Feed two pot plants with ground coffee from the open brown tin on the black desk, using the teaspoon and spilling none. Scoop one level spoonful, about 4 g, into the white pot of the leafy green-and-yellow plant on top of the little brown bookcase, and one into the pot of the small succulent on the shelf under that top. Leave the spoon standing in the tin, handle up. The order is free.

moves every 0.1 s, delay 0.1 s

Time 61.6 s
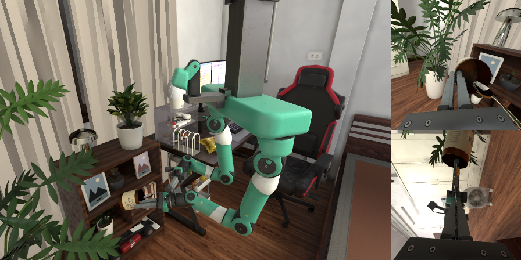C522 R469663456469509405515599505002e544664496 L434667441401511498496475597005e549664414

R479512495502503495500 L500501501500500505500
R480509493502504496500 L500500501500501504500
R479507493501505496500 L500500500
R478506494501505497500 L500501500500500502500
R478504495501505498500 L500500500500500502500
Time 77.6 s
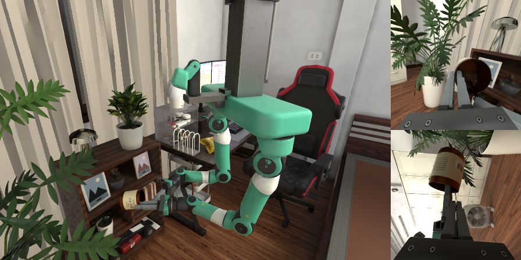C522 R450674450451501413502600500002e540665501 L434668441400500498498475597005e550664414

R497498502498499513500
R500495504499498508500
R506494506500496504500 L500499500501500499500
R516492508500493500500 L500499499501500498500
R524491510500491497500 L500499499500500496500
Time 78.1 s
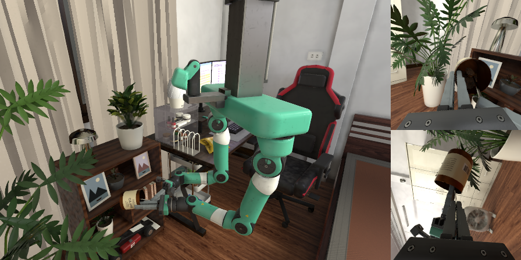C522 R450672452454493411487599498002e537665501 L434668441400501498498474597005e550664414

R526490510501491496500 L500499500500500496500
R522491508501492497500 L500499501500500496500
R514494505
R506497502 L500499500
R501499500500499500500
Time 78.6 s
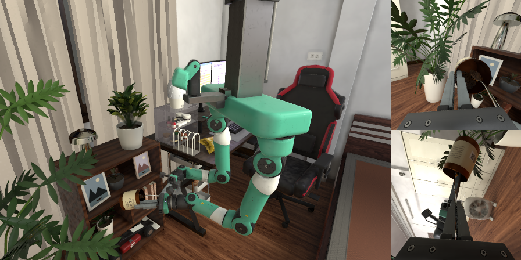C522 R460668455464495407492600498002e539665499 L434667441400507498496475597005e550664414

hold
hold
hold
hold
hold
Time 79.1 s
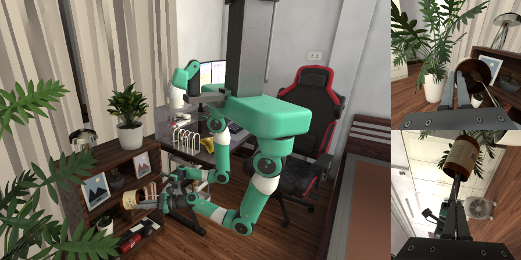C522 R460668455465495406492600498002e539665499 L434667441400507498496475597005e550664414

hold
hold
hold
hold
hold
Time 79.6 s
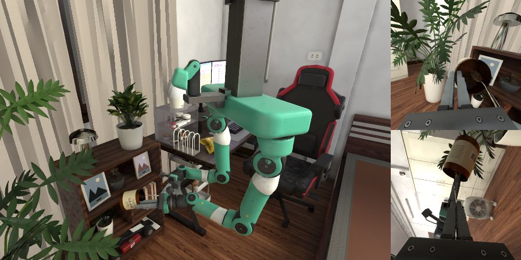C522 R460668455465495407492600498002e539665499 L434667441400507498496475597005e550664414

hold
hold
hold
hold
hold
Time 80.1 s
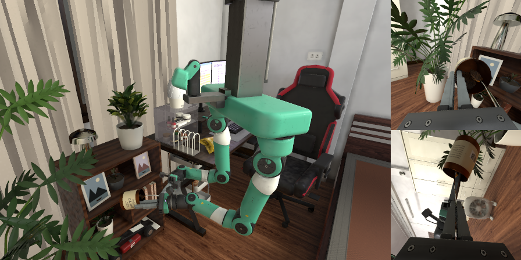C522 R460668455465495407492600498002e539665499 L434667441400507498496475597005e550664414

hold
hold
hold
hold
hold
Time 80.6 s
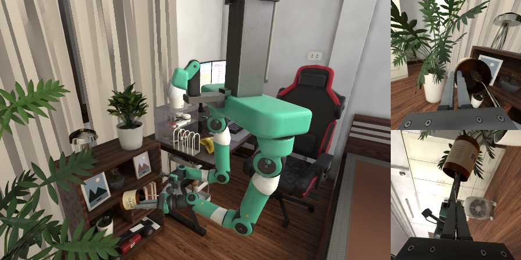C522 R460668455465495407492600498002e539665499 L434667441400507498496475597005e550664414

hold
hold
hold
hold
hold
